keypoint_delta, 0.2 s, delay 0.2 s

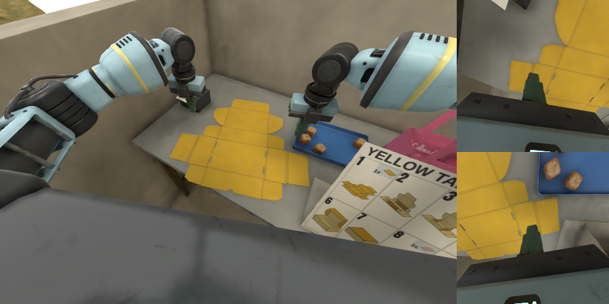R 229 374 335, 1 100 -2, 97 -1 -23, 0. L -136 387 464, 0 100 0, 97 0 -24, 0. Base. Camera 530, 0 83 56, 100 0 0

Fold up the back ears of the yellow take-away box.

R525534557500500502500500502 L504520520504500500495500501 B500500500
